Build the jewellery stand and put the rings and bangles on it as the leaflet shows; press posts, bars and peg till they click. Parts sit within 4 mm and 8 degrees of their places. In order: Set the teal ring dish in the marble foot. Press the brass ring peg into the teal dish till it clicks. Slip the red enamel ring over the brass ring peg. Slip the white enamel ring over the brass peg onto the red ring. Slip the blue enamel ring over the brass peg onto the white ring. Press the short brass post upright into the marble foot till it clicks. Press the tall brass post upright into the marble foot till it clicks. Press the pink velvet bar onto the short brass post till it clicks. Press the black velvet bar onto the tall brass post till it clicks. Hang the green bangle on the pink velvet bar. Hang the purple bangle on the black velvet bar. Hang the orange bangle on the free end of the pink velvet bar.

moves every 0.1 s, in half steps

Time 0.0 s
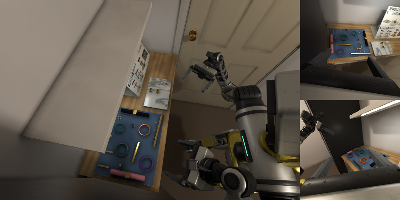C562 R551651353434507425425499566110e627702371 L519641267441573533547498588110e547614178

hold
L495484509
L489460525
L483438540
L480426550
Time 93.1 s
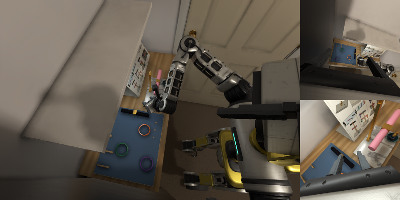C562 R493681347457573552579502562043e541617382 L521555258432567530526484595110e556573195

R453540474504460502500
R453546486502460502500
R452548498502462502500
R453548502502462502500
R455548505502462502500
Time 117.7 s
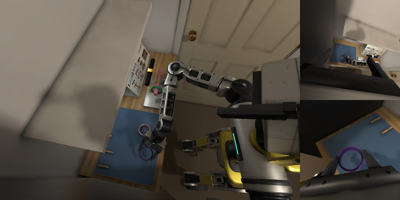C562 R490705279456578454418486555073e531645371 L521555259432567530526484595110e556573195

R499462576539506497500
R499462578539506497500
R498464580541504497500e505440507
R499464578541504497500e505440505
R499462578539506497500e508444503
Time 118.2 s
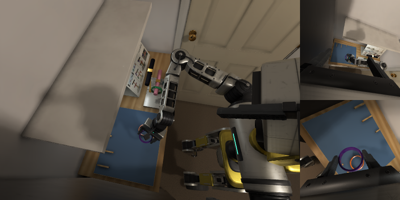C562 R490695298457589483419470551073e532629374 L521555259432567530526484595110e556573195

R498462580539506497500
R498464580539504497500
R500464581539504497500
R500462581539506497500
R501460579539506497500
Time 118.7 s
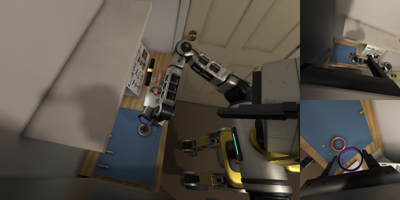C562 R490684321460589520421455541073e536618376 L521555258432567530526484595110e556573195

R499460578541506497500
R498460580540506499500
R498460580538504499500e512468499
R500460581539504497500
R503460579539506497500
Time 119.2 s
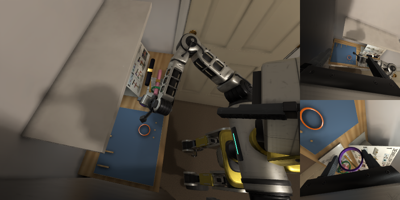C562 R490674342463577552421445526073e539611376 L522555259432567530526484595110e556573195

R503462579538506499500
R505470575532504498500
R506478567527504497500
R505488541516502500500
hold
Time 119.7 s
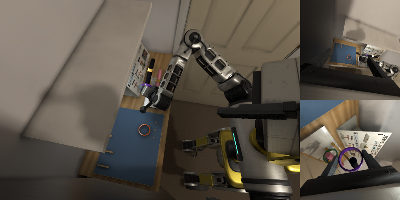C562 R491668358466563569421441515073e542608379 L521555259432567530526484595110e556573195

R500500500
hold
R500502504
R503504527
R506508553
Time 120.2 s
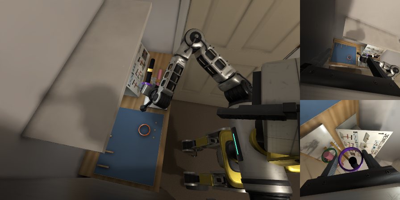C562 R491668360466563569421441515073e544608381 L521555258432567530526484595110e556573195

R510510566
R511510562
R509512543
R505514523
R503510508
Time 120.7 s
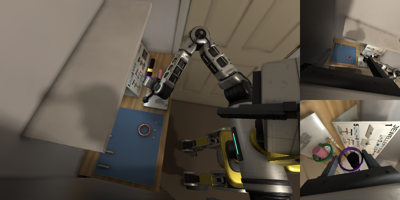C562 R493671373466563569421441515073e552612390 L522555259432567530526484595110e556573195

hold
hold
R500502502498500500515
Re502494498
R500500502500500500500
hold
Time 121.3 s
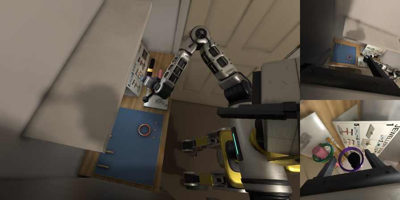C562 R493672374466564569421441515088e553611390 L521555259432567530526484595110e556573195

R500500498
hold
hold
hold
R511478475
R522462452498500500500
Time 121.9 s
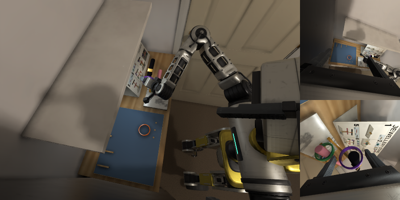C562 R495669370465564569421441515088e552610389 L521555259432567530526484595110e556573195

R509490439486494500500
R491538442474490499500
R478568447468488498500
R476578451466486498500
R478578451464486498500
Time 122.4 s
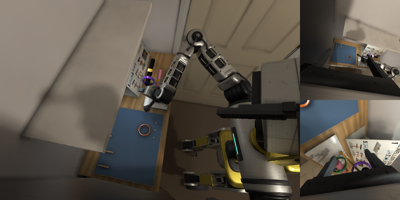C562 R492681356461579547418447521088e549614388 L521555258432567530526484595110e556573195

R480574449462488499500e497530508
R482570447462490499500
R486564448462492499500
R490556446462492501500
R493550445462494501500
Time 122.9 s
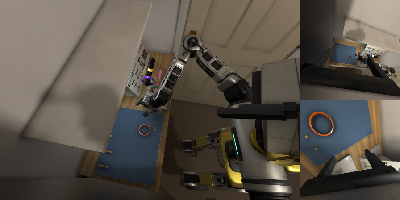C562 R488698341458590515416456532088e548623390 L521555259432567530526484595110e556573195

R495544445462496501500
R497538445460496501500
R498530447460498501500
R500526450462500501500
R500518452461500503500
